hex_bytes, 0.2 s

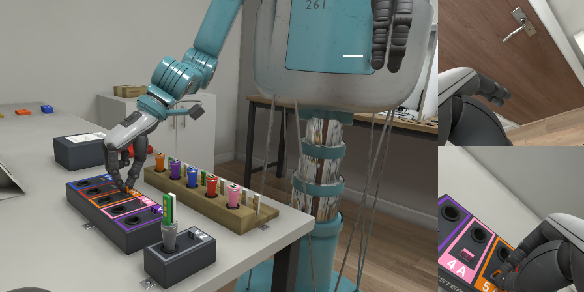R -167 249 580, -4 100 -2, -78 -4 -62, 0, tips 15 40 124, 17 54 125, 7 45 63. L 208 3 436, 0 100 0, 39 0 92, 96, tips 15 12 123, 21 -106 124, 4 -106 125. Base. Camera 313, 1 28 96, 100 -4 0

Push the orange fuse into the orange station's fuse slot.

7FC803813800800800FFF800800800800800800800800800800800800800800800000800800800800800800800800800800800800
